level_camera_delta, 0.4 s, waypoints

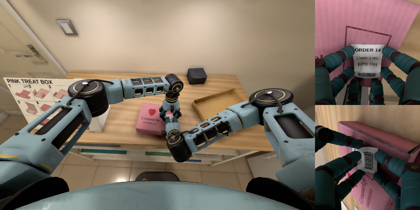R 67 536 256, -2 69 72, 2 72 -69, 18, tips 19 -16 131, 19 18 131, -19 17 131, -19 -17 132. L 67 542 305, 1 99 -15, 100 0 6, 39, tips 18 29 131, 19 -27 131, -19 -28 131, -19 28 131. Base. Head 0 54. Camera 617, 0 81 58, 100 0 0

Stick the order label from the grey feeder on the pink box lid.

R500500500t500500500i500501501m500501500r500500500 L499498503495500500500t501499500i500499500m500500500r500500500 B500500500
